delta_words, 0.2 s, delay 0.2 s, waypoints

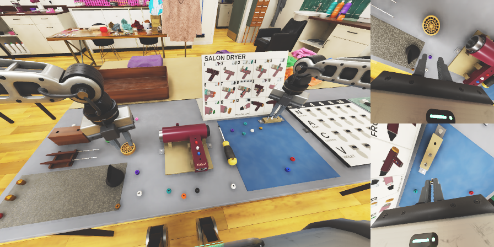R 397 373 405, 1 100 1, 75 0 -66, 8. L -197 333 223, 0 100 0, 93 0 38, 27. Base. Head -8 47. Camera 455, 0 73 68, 100 0 0

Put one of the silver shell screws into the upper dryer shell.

R left 100 up 10 near 58 tipnear 1 ccw 14 close 7 L right 1 down 1 away 1 tipaway 0 B500500500 E496500
